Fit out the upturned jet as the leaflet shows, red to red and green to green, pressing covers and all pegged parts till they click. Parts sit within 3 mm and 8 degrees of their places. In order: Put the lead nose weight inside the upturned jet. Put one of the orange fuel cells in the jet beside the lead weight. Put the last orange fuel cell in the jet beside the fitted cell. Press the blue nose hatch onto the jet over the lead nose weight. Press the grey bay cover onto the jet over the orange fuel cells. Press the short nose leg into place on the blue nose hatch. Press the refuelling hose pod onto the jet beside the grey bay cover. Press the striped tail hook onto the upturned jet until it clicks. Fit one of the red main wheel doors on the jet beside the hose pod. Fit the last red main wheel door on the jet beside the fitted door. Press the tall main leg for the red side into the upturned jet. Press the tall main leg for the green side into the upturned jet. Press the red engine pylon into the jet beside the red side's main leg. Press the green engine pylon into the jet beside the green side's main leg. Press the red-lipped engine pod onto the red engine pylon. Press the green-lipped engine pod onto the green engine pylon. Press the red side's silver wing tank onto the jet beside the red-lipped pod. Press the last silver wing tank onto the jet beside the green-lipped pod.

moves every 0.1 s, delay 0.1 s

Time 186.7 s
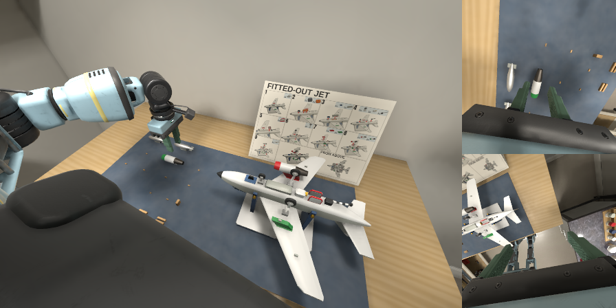C547 R606541263501600501587500451110e629522199 L449616366500600500462500407037e390554318 E529546

L483523506e497502497
L491518504e499500499
L496512502
L499507500
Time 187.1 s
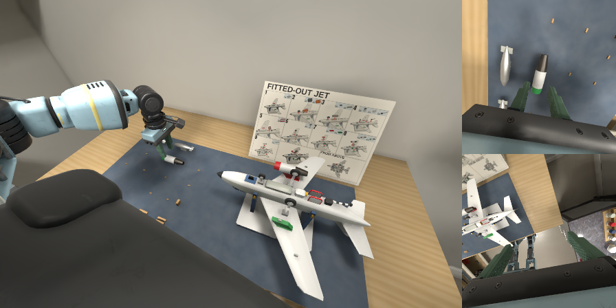C547 R606541264501600501587500451110e629522199 L441627370500600500462500407037e387555316 E529546

hold
hold
hold
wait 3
L501504500
